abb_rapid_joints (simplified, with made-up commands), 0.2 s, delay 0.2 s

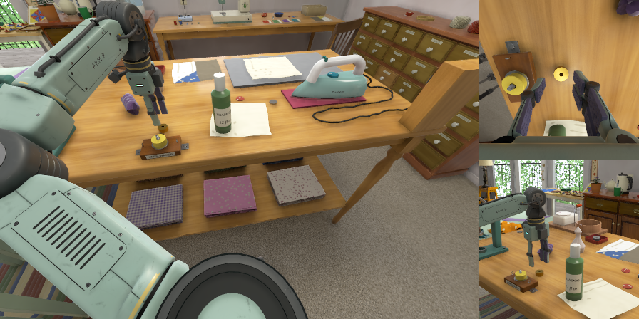R joints -62 107 78 78 -103 -103 71, 764 203 71, 4 2 -100, 100 0 4, 50. Torso joints 590. Base. Camera 235 -8 414, 67 -7 -74, -10 -100 0
MoveAbsJ [-61.9,107.1,78.3,78.1,-103.3,-102.8,70.7], v10, fine, tool0;
g_MoveTo 49.9;
Set_torso [590.3];
Set_base [0.0,0.0,0.0];

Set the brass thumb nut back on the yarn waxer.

MoveAbsJ [-60.1,106.2,81.3,75.5,-103.8,-102.4,67.5], v60, fine, tool0;
Set_torso [591.1];
Set_base [0.2,0.1,0.0];
